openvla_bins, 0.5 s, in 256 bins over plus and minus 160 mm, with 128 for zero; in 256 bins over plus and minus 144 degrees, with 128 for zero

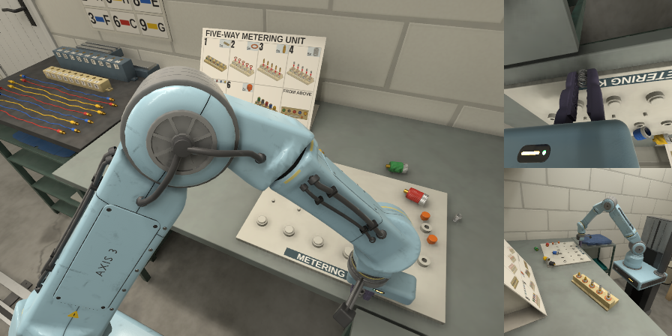R 205 236 550, 7 71 70, -90 -25 35, 12. Base. Camera 599, -5 -71 -70

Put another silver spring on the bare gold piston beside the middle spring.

82 63 130 128 128 128 37 128 128 128
